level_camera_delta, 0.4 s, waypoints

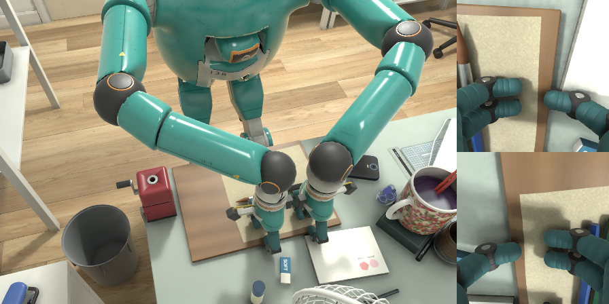R 80 757 361, 0 100 0, -27 0 96, 20, tips 0 -19 130, 12 18 131, -12 18 131. L 178 759 384, 0 100 0, 26 0 -97, 20, tips 0 19 129, 12 -18 130, -12 -18 131. Base. Camera 767, 0 79 61, 100 0 0

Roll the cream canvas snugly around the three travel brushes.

R500504500499500500494t500505500i500496499m500496499 L500504500500500500495t500495501i500503500m500503500 B501500500
